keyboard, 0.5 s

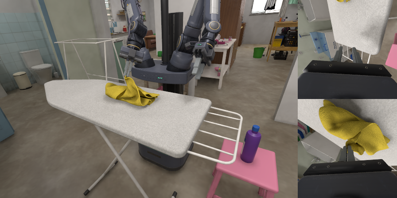R -124 223 711, -31 84 -45, 92 38 7, 3. L 187 218 628, -41 69 -60, 50 72 49, 30. Camera 1228, -3 46 89, 100 7 0

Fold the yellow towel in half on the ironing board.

R> a38 r17 w21 i1 e18 l13 x2 L> a66 f17 w36 e1 j4
